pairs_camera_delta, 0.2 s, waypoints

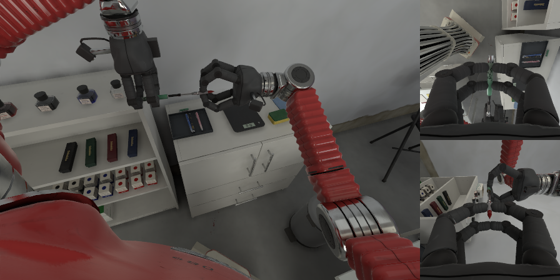R -28 -125 447, -100 6 -6, 0 -64 -77, 2, tips 18 -9 130, 18 9 131, -18 6 129, -18 -6 129. L -141 -90 432, 2 63 77, -17 -76 63, 3, tips 19 10 129, 18 -9 129, -18 -10 129, -18 10 129. Camera 1490, 0 -64 -77

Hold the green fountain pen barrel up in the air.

R: position x=-4 y=+0 z=+0 grip=-2 thumb thumb_x=+0 thumb_y=+8 thumb_z=-5 index index_x=+0 index_y=-13 index_z=-8 middle middle_x=+0 middle_y=-9 middle_z=-6 ring ring_x=+0 ring_y=+9 ring_z=-6 | L: grip=-3 thumb thumb_x=+0 thumb_y=-4 thumb_z=-2 index index_x=+0 index_y=+8 index_z=-4 middle middle_x=+0 middle_y=+8 middle_z=-4 ring ring_x=+0 ring_y=-9 ring_z=-5
